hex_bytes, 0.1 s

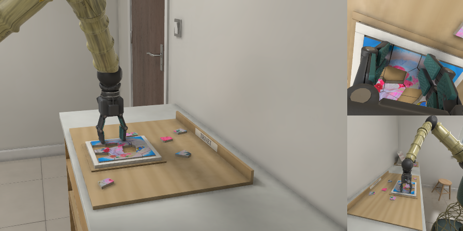R -216 491 1333, 0 100 0, 93 0 38, 64. Camera 1342, 0 29 96, 100 -2 0

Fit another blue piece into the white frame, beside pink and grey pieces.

7FE7FE7EB8008008006DB
